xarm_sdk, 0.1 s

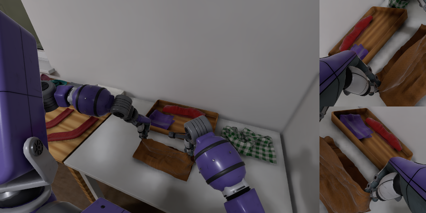R 524 -219 881, -18 -4 -98, 95 25 -19, 0, tips 14 49 124, 26 49 125, 3 45 125, -10 44 55. L 530 4 880, -18 6 -98, -94 30 18, 0, tips 18 -46 124, 25 -55 127, 5 -43 123, -11 -43 56. Base. Camera 85 -304 1468, 71 34 -61, 41 -91 -3
right.set_servo_cartesian([524.0, -219.3, 880.6, -169.1, -0.3, 104.6])
right.set_gripper_position(0)
right.move_thumb(13.7, 48.9, 123.6)
right.move_index(25.5, 49.4, 125.5)
right.move_middle(2.7, 45.4, 124.6)
right.move_ring(-9.9, 43.6, 55.4)
left.set_servo_cartesian([530.1, 4.4, 880.5, 169.3, 0.0, -107.8])
left.set_gripper_position(0)
left.move_thumb(17.5, -45.5, 124.5)
left.move_index(25.3, -54.6, 127.0)
left.move_middle(4.8, -43.0, 123.3)
left.move_ring(-10.7, -42.9, 55.7)
base.move(0.0, 0.0, 0.0)

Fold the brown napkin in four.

right.set_servo_cartesian([537.4, -220.2, 868.4, -166.7, -0.2, 103.1])
right.set_gripper_position(3)
right.move_thumb(16.9, 63.0, 117.9)
right.move_index(20.4, 38.9, 120.9)
right.move_middle(4.6, 38.3, 120.5)
right.move_ring(-9.9, 43.7, 55.4)
left.set_servo_cartesian([544.5, 2.9, 868.1, 166.7, -0.1, -106.7])
left.move_thumb(16.7, -62.7, 117.0)
left.move_index(21.0, -40.8, 121.7)
left.move_middle(5.1, -39.5, 120.8)
left.move_ring(-10.8, -42.7, 55.8)
